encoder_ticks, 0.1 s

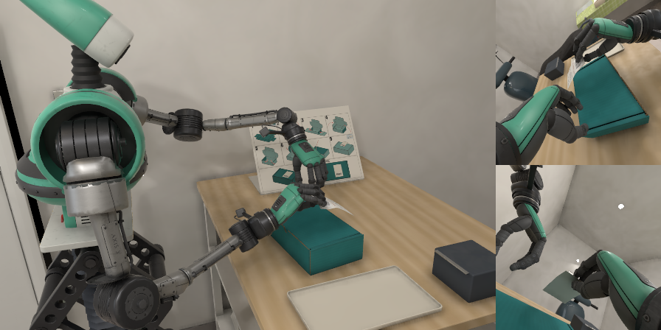R joints 2 20 -32 103 70 35 -60, 537 -93 165, 96 8 -28, 28 3 96, 0, tips 15 42 124, 22 53 125, 3 53 125, -12 47 121, -28 49 110. L joints 63 26 -56 71 83 -69 -40, 568 54 134, -2 -2 -100, -30 95 -1, 29, tips 15 -25 124, 21 -69 126, 4 -69 125, -12 -70 121, -28 -72 109. Torso joints 317. Base. Camera 117 -972 624, 24 91 -35, 96 -28 -5
2074,2271,1683,3221,2845,2443,1361,0,15,42,124,22,53,125,3,53,125,-12,47,121,-28,49,110,2769,2344,1410,2854,2994,1261,1587,29,15,-25,124,21,-69,126,4,-69,125,-12,-70,121,-28,-72,109,317,0,0,2048

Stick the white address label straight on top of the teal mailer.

2063,2251,1657,3224,2820,2461,1353,0,16,52,120,21,47,123,4,50,124,-12,47,121,-28,50,109,2769,2342,1409,2852,2993,1261,1587,30,15,-25,124,21,-69,126,4,-69,125,-12,-70,121,-28,-71,109,317,0,0,2048
